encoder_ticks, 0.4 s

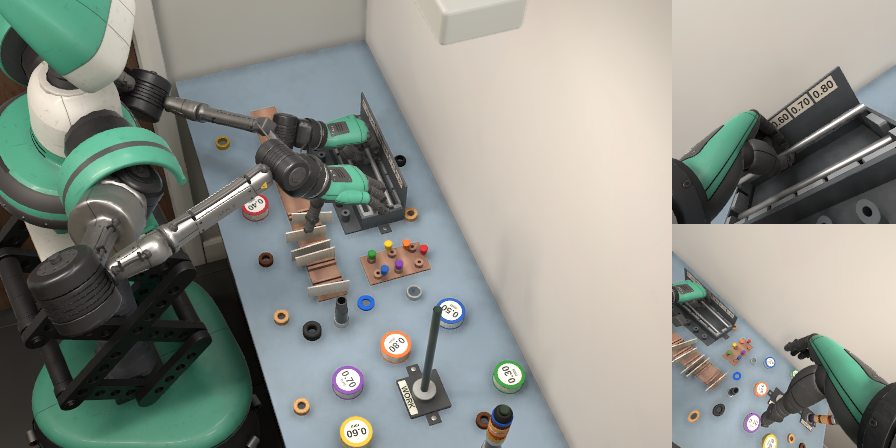R joints 60 132 -35 131 116 -56 14, 345 -393 363, 0 0 -100, 100 0 0, 96, tips 15 -12 123, 21 106 124, 4 106 125, -13 107 122, -28 104 102. L joints 36 4 -54 86 -22 -56 55, 581 -88 59, 45 -9 -89, -88 17 -45, 0, tips 15 -37 125, 16 -58 126, 7 -44 66, -10 -41 59, -21 -41 53. Torso joints 243. Base. Camera -88 -1178 1540, 28 52 -80, 88 -48 0
2734,3550,1651,3540,3369,1412,2207,96,15,-12,123,21,106,124,4,106,125,-13,107,122,-28,104,102,2462,2098,1434,3032,1794,1415,2677,0,15,-37,125,16,-58,126,7,-44,66,-10,-41,59,-21,-41,53,243,0,0,2048

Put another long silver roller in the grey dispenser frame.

2734,3550,1650,3540,3369,1412,2207,96,15,-12,123,21,106,124,4,106,125,-13,107,122,-28,104,102,2457,2103,1432,3027,1787,1432,2684,0,16,-45,123,17,-51,124,7,-44,66,-10,-41,59,-21,-40,54,243,0,0,2048
